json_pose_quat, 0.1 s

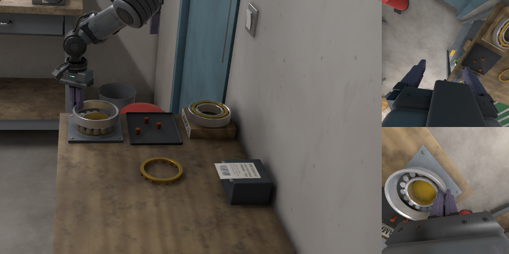R 168 -190 926, 2 -3 -100, -71 70 -3, 8. L 462 -31 1123, 0 0 -100, 0 -100 0, 94. Base. Camera -242 -1711 1726, 42 77 -48, 90 -43 10
{"right": {"position": [0.168, -0.190, 0.926], "rotation": [0.002, -0.386, 0.922, -0.016], "gripper": 0.008}, "left": {"position": [0.462, -0.031, 1.123], "rotation": [0.000, 1.000, 0.000, 0.000], "gripper": 0.094}, "base": [0.000, 0.000, 0.000]}

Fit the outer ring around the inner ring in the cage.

{"right": {"position": [0.168, -0.191, 0.920], "rotation": [0.006, -0.386, 0.922, -0.028], "gripper": 0.000}, "left": {"position": [0.462, -0.030, 1.123]}}
